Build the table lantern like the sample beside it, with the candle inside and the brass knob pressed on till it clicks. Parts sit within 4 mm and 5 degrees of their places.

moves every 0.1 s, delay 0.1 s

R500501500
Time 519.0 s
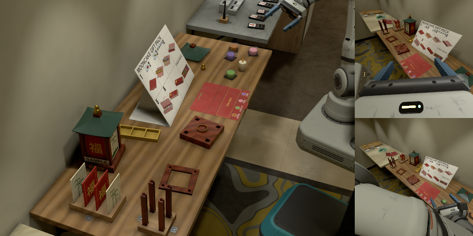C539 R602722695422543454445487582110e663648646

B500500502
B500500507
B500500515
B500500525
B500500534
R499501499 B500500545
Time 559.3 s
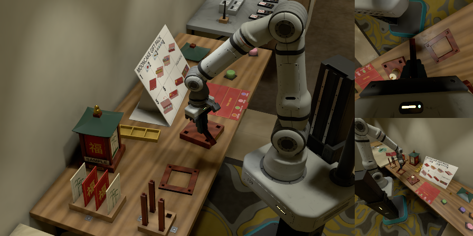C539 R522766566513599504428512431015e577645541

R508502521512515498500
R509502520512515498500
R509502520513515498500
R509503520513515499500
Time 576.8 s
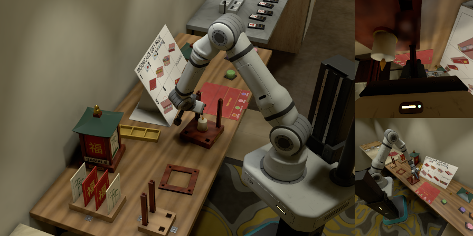C539 R521791629534571561413499550020e537669570

hold
R500501500
hold
hold
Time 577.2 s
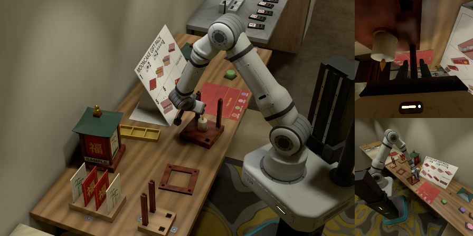C539 R521791629534571561413499550030e537668571

hold
hold
hold
R495492492501500500504
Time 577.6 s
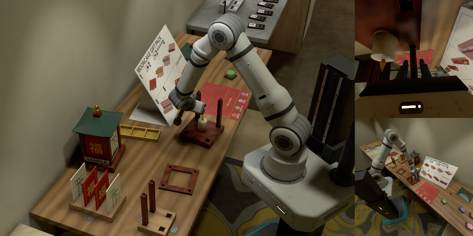C539 R521791629534572561413499550030e537668571

R490483484
R485475473500500501500
R482472464499500503500
R481475456498499507500
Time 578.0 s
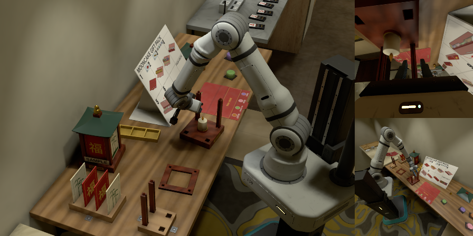C539 R516783620533572561413498549034e539664564

R480481451497498512500
R479486450497497516500
R479489449498496518500
R479490448497496518500
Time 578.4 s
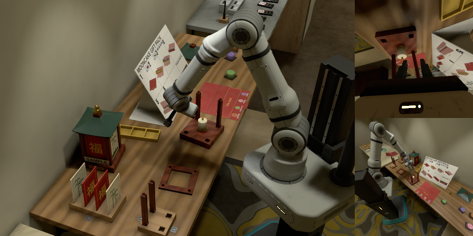C539 R507774599517579560413483546034e548655550

R479490447494495518500
R480490446492494516500
R481491445490494513500
R480491444487494510500
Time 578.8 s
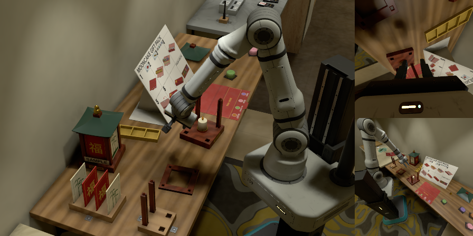C539 R498768573490586551416466542034e563648538

R480491444486494507500
R481490444485494505500
R482491444485494503500
R482491443485494499500
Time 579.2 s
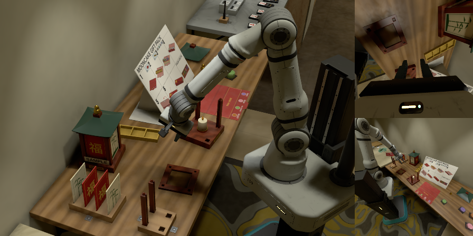C539 R491763549480593531415468541034e569646534

R483490443486494495500
R484490443486495491500
R485490444487495489500
R485492444489496490500
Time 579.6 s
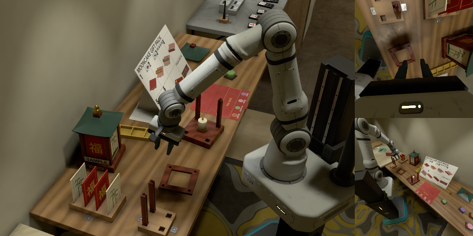C539 R486759527487598514410483539034e567647531

R485494444490497491500
R486500449492498494500
R487507458494499496500
R492514474
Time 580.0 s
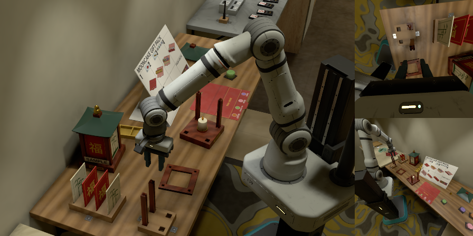C539 R480757505498600502407498537034e558650526

R496518490
R499513498499499500500
R500506500
hold
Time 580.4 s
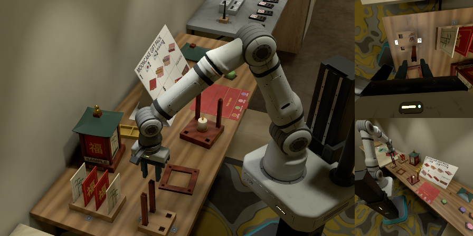C539 R479762500500600499407500536034e552653523

hold
hold
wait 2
R499511500
R499522500500501501500
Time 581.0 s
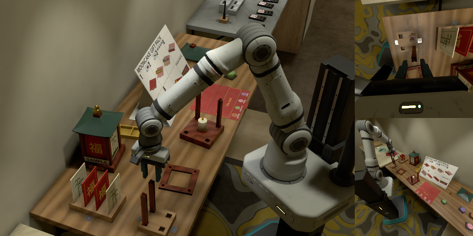C539 R479764500500600499407500536034e551653522

R499529500
R500528500
R500525500
R500521500
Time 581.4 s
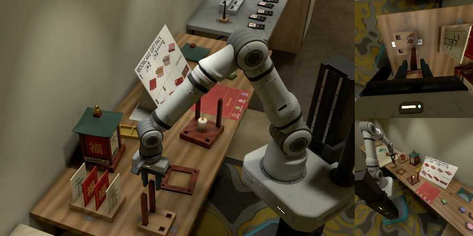C539 R478774500499600499407499537034e547656521

R500513500
hold
hold
hold
R500501500500500500466
